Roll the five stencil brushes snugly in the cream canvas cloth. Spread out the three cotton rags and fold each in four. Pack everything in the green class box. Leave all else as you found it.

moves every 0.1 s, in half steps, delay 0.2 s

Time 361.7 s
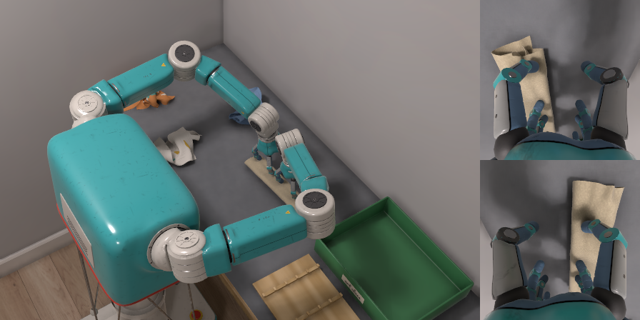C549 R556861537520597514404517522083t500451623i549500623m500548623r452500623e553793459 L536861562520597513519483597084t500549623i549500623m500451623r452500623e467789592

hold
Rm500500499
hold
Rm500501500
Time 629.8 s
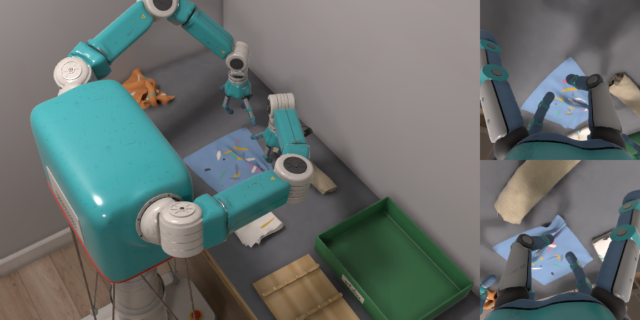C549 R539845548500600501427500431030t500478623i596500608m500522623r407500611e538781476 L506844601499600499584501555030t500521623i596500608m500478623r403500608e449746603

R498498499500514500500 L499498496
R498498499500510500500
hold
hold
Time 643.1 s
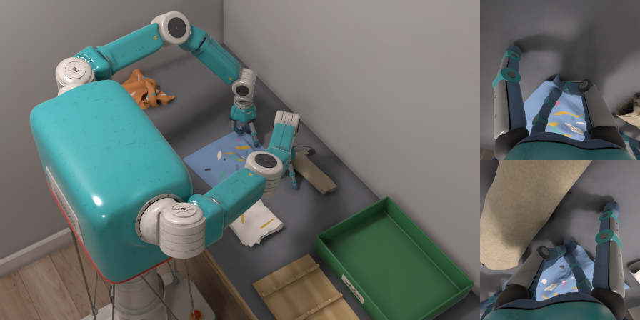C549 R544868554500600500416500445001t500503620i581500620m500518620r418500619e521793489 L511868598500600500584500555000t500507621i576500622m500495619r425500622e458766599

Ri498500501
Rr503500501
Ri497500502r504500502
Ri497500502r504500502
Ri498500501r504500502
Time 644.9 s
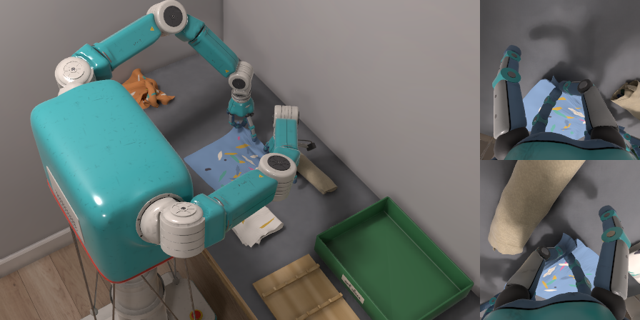C549 R543859552502600502417502445000t500503620i575500622m500516620r425500622e532788482 L508858596502600501583497556000t500507621i576500622m500495619r425500622e454753601

R475472481504496495500e524494472 L469476479504496495500e483470507
R474478478505496493500 L469480474504496495500e483474507
R472480478505496493500 L469482474504496495500e480480510
R471482479505496493500 L468484476505498493500e479484512
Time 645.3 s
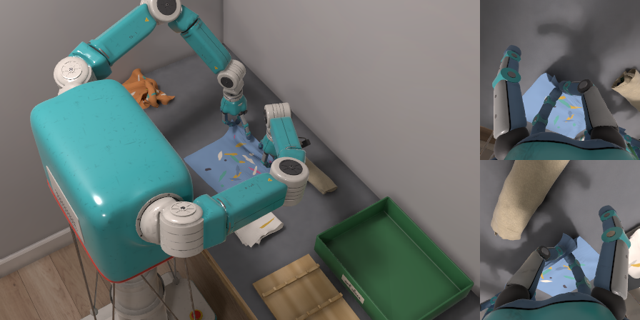C549 R538853549506600505418507443000t500503620i575500622m500516620r425500622e538786475 L503852592506600504582492557000t500507621i576500622m500495619r425500622e450746602

R473484480505498493500 L468486476505498493500e478488514
R477486481504498495500 L476488479502498494500e484492509
R484490486503498497500 L482490485501498496500e492496504
R491494495 Le494498504
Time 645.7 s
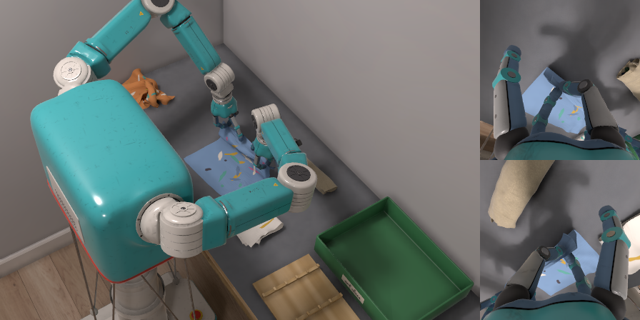C549 R533850545510599508420513441000t500503620i575500622m500516620r425500622e541784472 L497850587510599508580487559000t500507621i576500622m500495619r425500622e447744604

R496496499 L496496499
hold
hold
hold
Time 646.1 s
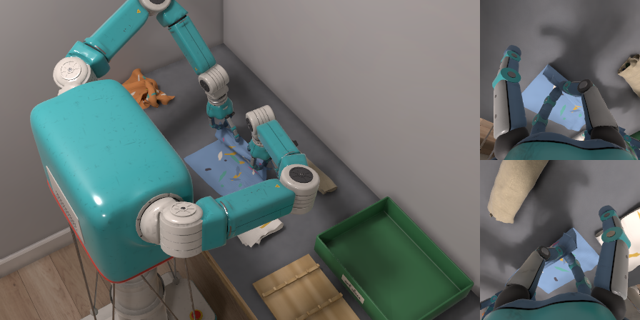C549 R531849544512599509421515441000t500503620i575500622m500516620r425500622e542784470 L495849585512599508579485559000t500507621i576500622m500495619r425500622e445743605

hold
R490500492501500496500 L490502492503498497500e499504502
R482504485504498495500 L479506486506498496500e496508505
R475508481506498494500 L470508481506498494500e489516513
R472508478507498492500 L467508478507498492500e492512510
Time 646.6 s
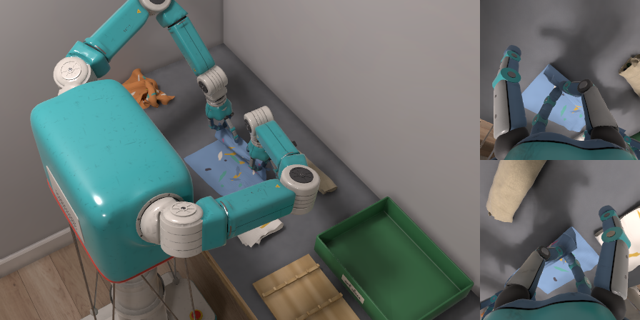C549 R530850543513599510421516441000t500503620i575500622m500516620r425500622e542784470 L494849584513599510579484560000t500507621i576500622m500495619r425500622e445743605

R470510477508498490500 L466510476508498490500
R471512475507500492500 L466512476508498490500
R470514477505500491500 L468514476505498491500
R471514479505498491500 L469516479505498493500
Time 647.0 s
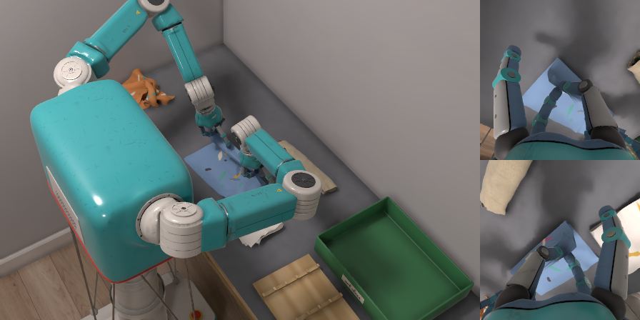C549 R524852539519597515423524441000t500503620i575500622m500516620r425500622e543785467 L487852580519597515577476559000t500507621i576500622m500495619r425500622e444746607

R471518479506496494500 L469518479505498493500
R476520479506498494500 L470520477506498494500
R475522481505498493500 L472520478506498494500e510532501
R474522483505498493500 L473522480505498493500e511536498
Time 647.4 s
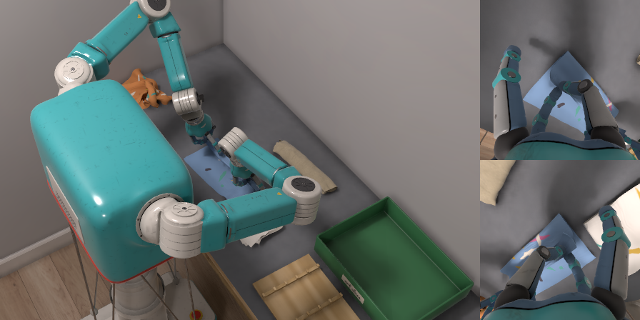C549 R518857534525595520426532441000t500503620i575500622m500516621r425500622e543789465 L480857575525595520574468559000t500507621i576500622m500495619r425500622e444754609

R476524483504498495500 L475524481505498493500e511540498
R480524485506498496500 L476526483504498495500
R483520488 L479522486503498497500
R486514491503500497500 L485514488503498497500
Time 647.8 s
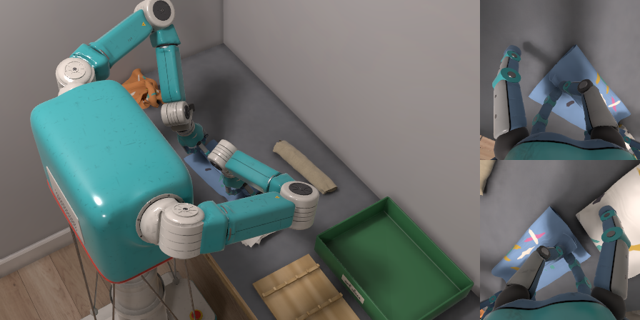C549 R513862531528593523428536441000t500503620i575500622m500516621r425500622e542792465 L476861571528593523572463559000t500507621i576500622m500495619r425500622e446760609

L492506493
hold
L498498499
hold
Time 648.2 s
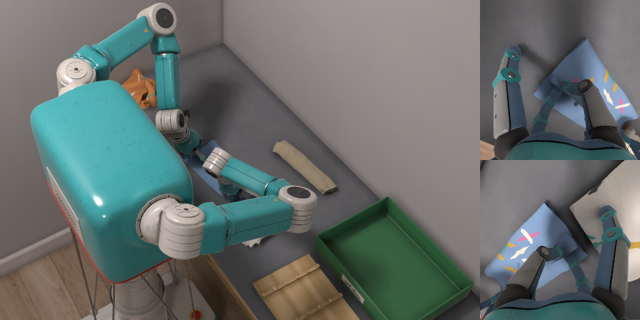C549 R511865529530592525429539441000t500503620i575500622m500516621r425500622e541796465 L473864570530592525570461559000t500507621i576500622m500495619r425500622e447766608

L498498499
hold
L500498500
L499500502
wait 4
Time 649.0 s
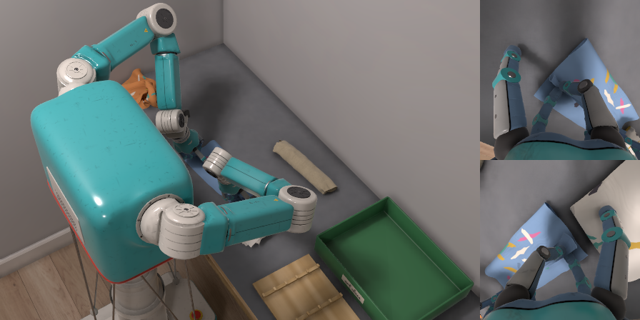C549 R511865529530592525429539441000t500503620i575500622m500516621r425500622e541796465 L473865570530592525571461559000t500507621i576500622m500495619r425500622e447766609

hold
R502498501 L493498495
R503498503 L487498489
R505498504 L484500486
R504498506 L485500488
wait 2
